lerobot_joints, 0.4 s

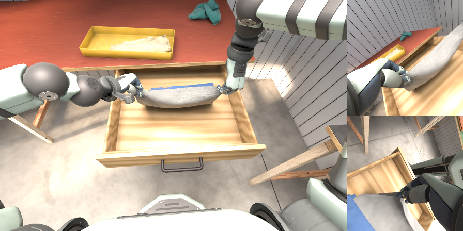R joints 137 22 41 92 65 -56 140, 477 -199 959, 39 17 -90, -91 -7 -41, 0, tips 11 45 101, 17 34 102, 3 45 106, -11 38 102. L joints 104 51 86 127 53 22 -23, 480 76 938, 5 -39 -92, -97 20 -14, 0, tips 13 -37 104, 18 -42 106, 3 -39 106, -11 -38 102. Torso joints 651. Base. Head -4 58. Camera 123 -5 1370, 53 -4 -85, -7 -100 0
{"right_j1.pos": 137.3, "right_j2.pos": 22.4, "right_j3.pos": 40.7, "right_j4.pos": 92.0, "right_j5.pos": 64.9, "right_j6.pos": -56.0, "right_j7.pos": 140.0, "right_grip.pos": 0, "right_thumb_x.pos": 11.3, "right_thumb_y.pos": 44.7, "right_thumb_z.pos": 100.7, "right_index_x.pos": 17.2, "right_index_y.pos": 34.1, "right_index_z.pos": 102.2, "right_middle_x.pos": 2.5, "right_middle_y.pos": 45.1, "right_middle_z.pos": 106.3, "right_ring_x.pos": -10.7, "right_ring_y.pos": 38.0, "right_ring_z.pos": 102.2, "left_j1.pos": 104.1, "left_j2.pos": 50.7, "left_j3.pos": 86.1, "left_j4.pos": 127.0, "left_j5.pos": 52.5, "left_j6.pos": 21.6, "left_j7.pos": -23.3, "left_grip.pos": 0, "left_thumb_x.pos": 12.5, "left_thumb_y.pos": -36.9, "left_thumb_z.pos": 104.2, "left_index_x.pos": 18.4, "left_index_y.pos": -42.1, "left_index_z.pos": 105.5, "left_middle_x.pos": 3.5, "left_middle_y.pos": -39.3, "left_middle_z.pos": 105.8, "left_ring_x.pos": -11.0, "left_ring_y.pos": -38.5, "left_ring_z.pos": 102.2, "t1.pos": 651.0, "forward.pos": 0.0, "left.pos": 0.0, "turn_left.pos": 0.0, "pan.pos": -4.1, "tilt.pos": 57.9}

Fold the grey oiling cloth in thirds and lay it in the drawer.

{"right_j1.pos": 137.9, "right_j2.pos": 23.5, "right_j3.pos": 41.4, "right_j4.pos": 93.9, "right_j5.pos": 65.1, "right_j6.pos": -55.4, "right_j7.pos": 141.0, "right_grip.pos": 0, "right_thumb_x.pos": 18.1, "right_thumb_y.pos": 71.9, "right_thumb_z.pos": 79.9, "right_index_x.pos": 14.6, "right_index_y.pos": 17.0, "right_index_z.pos": 90.7, "right_middle_x.pos": 4.0, "right_middle_y.pos": 30.6, "right_middle_z.pos": 98.7, "right_ring_x.pos": -10.6, "right_ring_y.pos": 38.7, "right_ring_z.pos": 102.2, "left_j1.pos": 104.7, "left_j2.pos": 50.9, "left_j3.pos": 86.1, "left_j4.pos": 128.5, "left_j5.pos": 53.3, "left_j6.pos": 21.9, "left_j7.pos": -22.0, "left_grip.pos": 0, "left_thumb_x.pos": 19.1, "left_thumb_y.pos": -75.0, "left_thumb_z.pos": 77.2, "left_index_x.pos": 14.3, "left_index_y.pos": -17.4, "left_index_z.pos": 91.6, "left_middle_x.pos": 4.7, "left_middle_y.pos": -25.6, "left_middle_z.pos": 97.1, "left_ring_x.pos": -10.9, "left_ring_y.pos": -38.7, "left_ring_z.pos": 102.2, "t1.pos": 651.0, "forward.pos": 0.0, "left.pos": 0.0, "turn_left.pos": 0.0, "pan.pos": -4.1, "tilt.pos": 57.9}
